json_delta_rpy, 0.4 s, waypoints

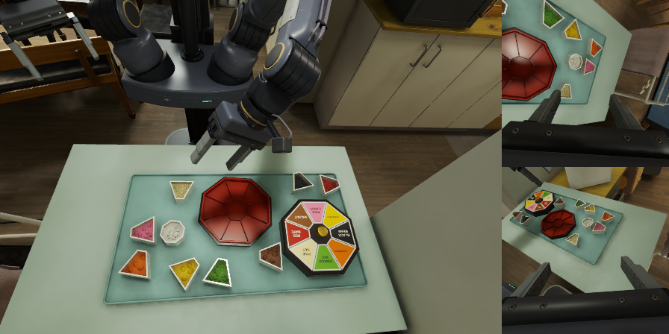R 340 -231 1114, 58 45 -68, 56 -82 -7, 110. L 569 93 1070, 21 -54 -82, 18 -80 58, 76. Base. Camera 841 103 1479, -53 13 -84, 7 99 10

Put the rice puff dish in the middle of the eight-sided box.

{"right": {"position": {"x": -0.1, "y": 0.2, "z": 0.1}, "rotation": {"roll": 0.0, "pitch": -0.1, "yaw": 0.0}}, "left": {"position": {"x": 25.6, "y": -42.7, "z": -0.7}, "rotation": {"roll": 11.4, "pitch": -14.3, "yaw": -21.7}}, "base": {"forward": -0.1, "left": -0.1, "turn_left": 0.0}}
